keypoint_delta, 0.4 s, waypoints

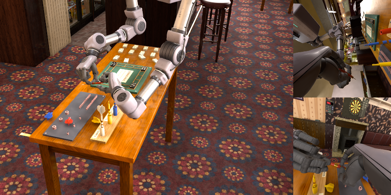R -236 751 1328, 23 87 -43, -65 -19 -74, 0, tips 15 37 109, 21 54 110, 5 45 62, -12 43 56, -28 40 51. L -189 734 1309, -85 26 47, -34 41 -85, 18, tips 15 -31 124, 22 -64 125, 5 -63 125, -11 -40 66, -27 -38 60. Base. Camera 940, 1 52 85, 100 -2 0

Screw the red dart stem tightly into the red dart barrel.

R500500500t504514493i499485489m500500500r500500500l500500501 L505506511505512503475464469t500500500i500500500m500500500r500500500l500500500 B500500500
